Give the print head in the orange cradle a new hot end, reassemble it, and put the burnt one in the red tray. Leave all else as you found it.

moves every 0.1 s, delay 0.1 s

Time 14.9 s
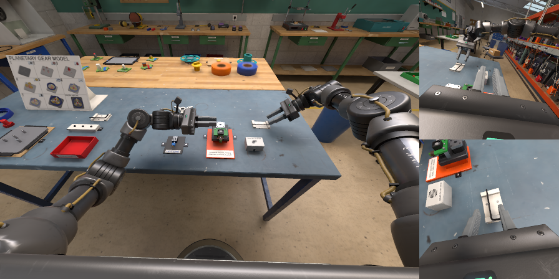C547 R578620395427568505506500600039e607556321 L508591358600500498498500400017e411611307 E501548

R492513500
R490516500500500500495
R491515500
R494510500500500500494
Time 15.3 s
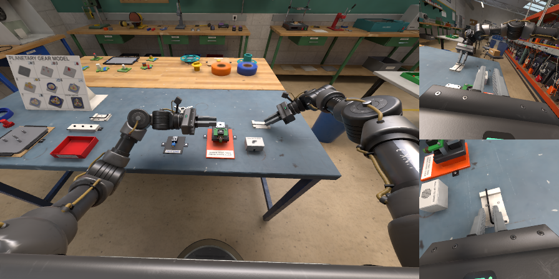C547 R575625395427568504506500600018e605559322 L508591358600500498498500400017e411611307 E501548

R497506500
R498503499
hold
hold
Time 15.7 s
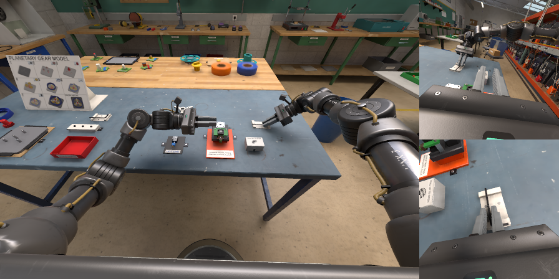C547 R573628395427568504506500600012e604561322 L508591358600500498498500400017e411611307 E501548

hold
R500500500500500500488
hold
hold
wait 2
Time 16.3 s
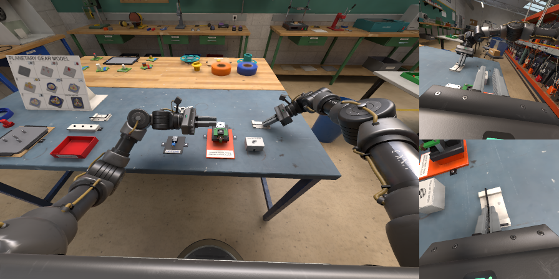C547 R574628395427568504506500600004e604561322 L508591358600500498498500400017e411611307 E501548

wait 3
R500496500
R500491500
R498483498
R496476496
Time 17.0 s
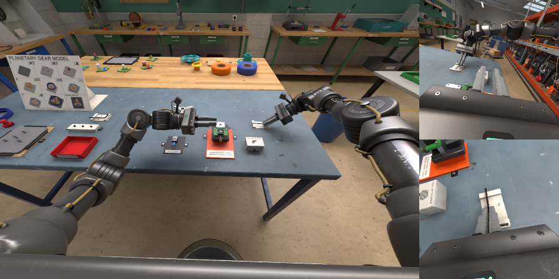C547 R573625395427568504506500600003e605559322 L508591358600500498498500400017e411611307 E501548

R493463494
R490452492
R485446488
R480449483
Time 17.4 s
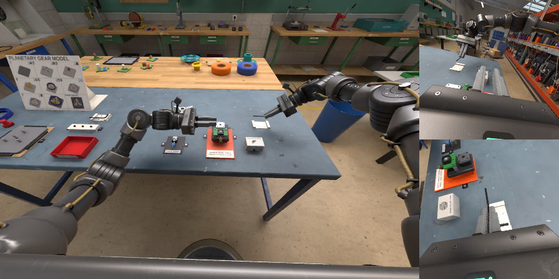C547 R570609392427568505507500600003e611546319 L508591358600500498498500400017e411611307 E501548

R471457477
R464467471500499500500
R459479467500498500500
R456488465e510486489
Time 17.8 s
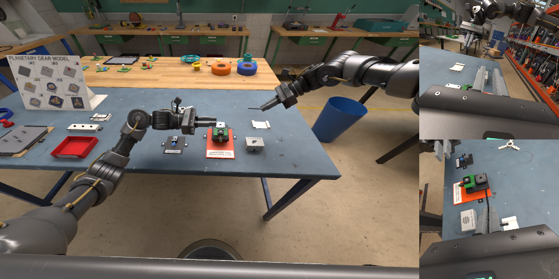C547 R558593382427568505506500600003e618531312 L508591358600500498498500400017e411611307 E501548

R453494464499498501500
R454498464500498501500
R455500465500498500500
R460500468500498500500
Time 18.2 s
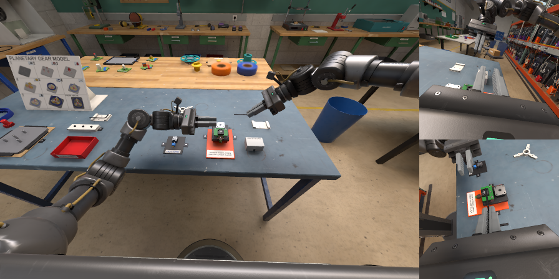C547 R539591368427568503504500600003e621528308 L508591358600500498498500400017e411611307 E501548

R469499475
R479500483
R490500492
hold
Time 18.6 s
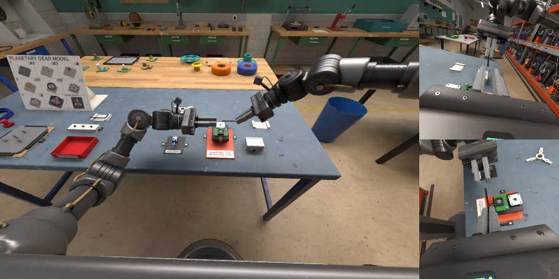C547 R527591358427568502502500600003e621527309 L508591358600500498498500400017e412611307 E501548

R500500500
hold
hold
L505500500e506501502
L511500499e510502503
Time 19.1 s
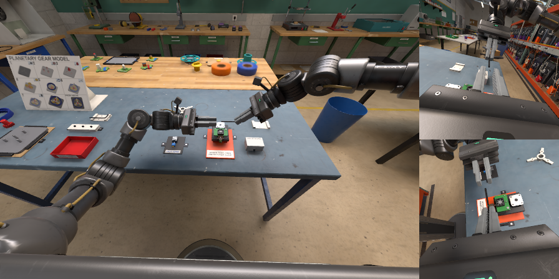C547 R527591358427568502502500600003e620527309 L508591358600500498498500400017e411611307 E501548

L518500499e514502504
L522500499e516500505
L521500500500501500500e516499505
L515500500500500500496
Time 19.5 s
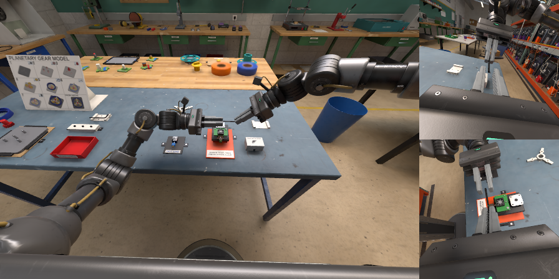C547 R527591358427568502502500600003e620527309 L516591358600500498498500400017e416612308 E501548

L508500500
L503499499
hold
L500500500
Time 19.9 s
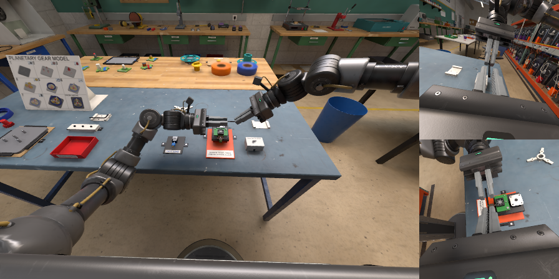C547 R527591358427568502502500600003e620527309 L519591358600500498498500400013e420612309 E501548

hold
L500500500500500500487
hold
hold
hold
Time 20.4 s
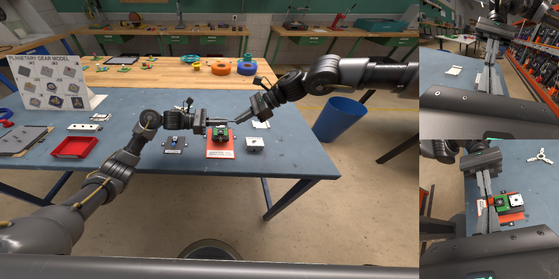C547 R527591358427568502502500600003e620527309 L519591358600500498498500400004e420612309 E501548

hold
hold
R500500500500500500513
hold
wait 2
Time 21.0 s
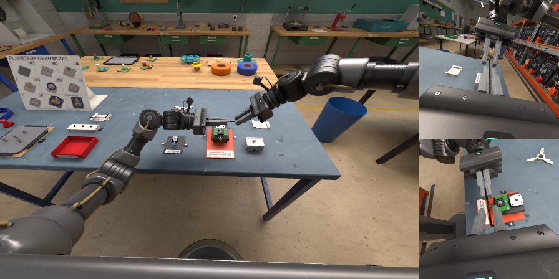C547 R527591358427568501502500600016e620527309 L519591358600500498498500400004e420612309 E501548

L500500500497500500500
L500500500491500501500
L500500500480500501500
L500499500468500501500
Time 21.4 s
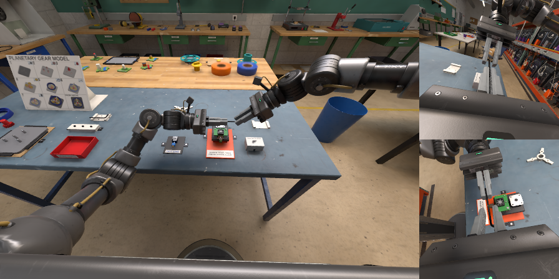C547 R527591358427568502502500600016e620527309 L519591358600500498498491400004e420612309 E501548

R500500500500500498500 L501499499458500501500
R501501500500500495500 L501500499453500501500
R503502500499500489500 L500500500450500501500
R505504499499500483500 L499500500449500501500
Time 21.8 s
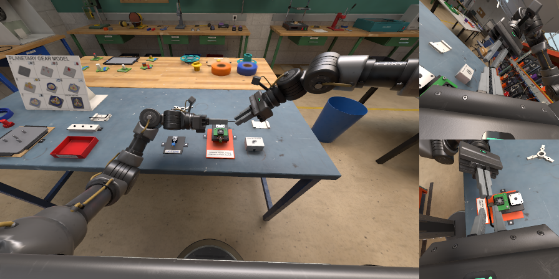C547 R527591358430571501502500600016e619526309 L519591358600500498498436423004e423613309 E501548

R506504499499500478500e465464506 L499500499451500502500e505501500
R507505499500500475500 L499500500454500502500e497498501
R508504500500500474500 L500499500462500501500
R509504500499500473500 L500500500472500501500
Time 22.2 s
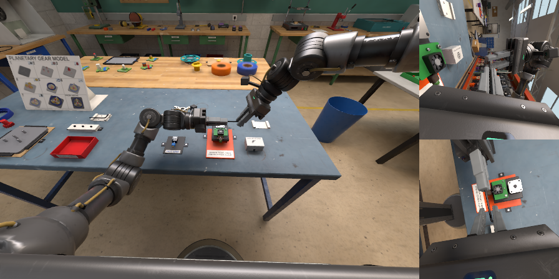C547 R530594358455589501502500600016e606513312 L519591358600500498500402480004e425614309 E501548

R509503500499500474500 L500500500484500500500
R508502500500500476500e448484505 L500500500493500500500
R507501500500500479500e457492505
R505501499499500485500
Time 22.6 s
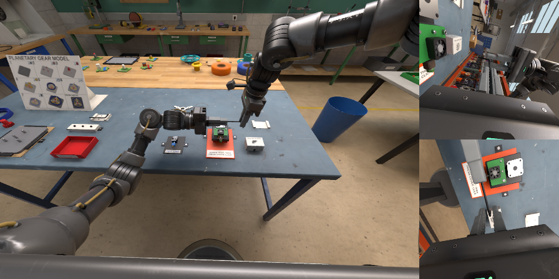C547 R534594358489599500502500600016e586503314 L519591358600500498500400500004e426614309 E501548

R503501499499500491497
R502501500500500496500
R501500500500500499483
hold
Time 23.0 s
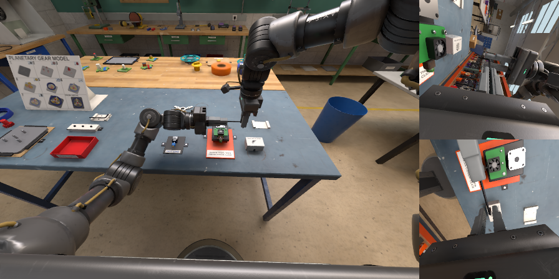C547 R535595358500600500502500600008e576502315 L519591358600500498500400500004e426614309 E501548

hold
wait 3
L500500500500500500514
hold
hold
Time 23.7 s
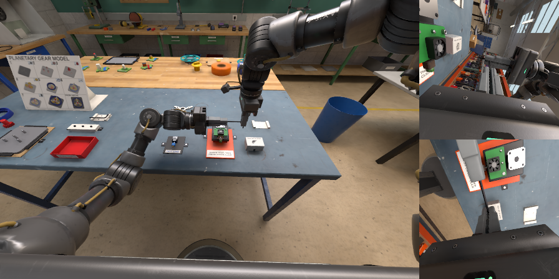C547 R535595358500600500502500600003e576502315 L519591358600500497500400500004e426614309 E501548

hold
L497499500
L490499500
L481500500e480498498
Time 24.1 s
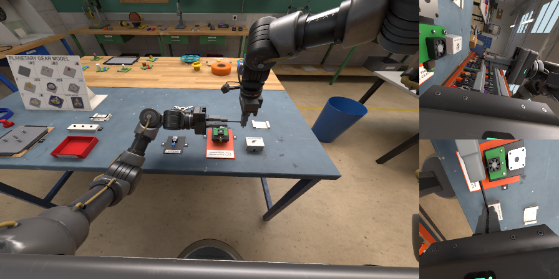C547 R535595358500600499502501600003e576502315 L519591358600500497500400500018e425614309 E501548

L472500500e470495497
L468501501504500502504e467493497
L467504501511499504500
R499501501501507500500 L472508502520499508511
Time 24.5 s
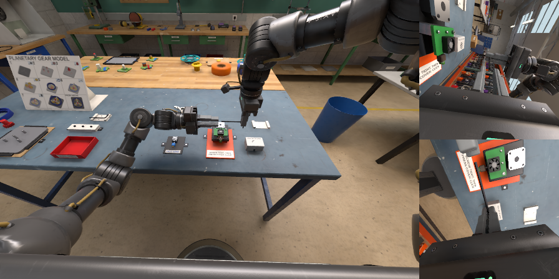C547 R535595358500600499502501600003e576502315 L508591358600501498501400498018e415612308 E501548

R498501503501520500500 L479512503529498512500
R496502504500534500500 L484514503534498514508
R495502505500546500500 L485515504536498515500
R494503506500553500500 L484514504536498515507
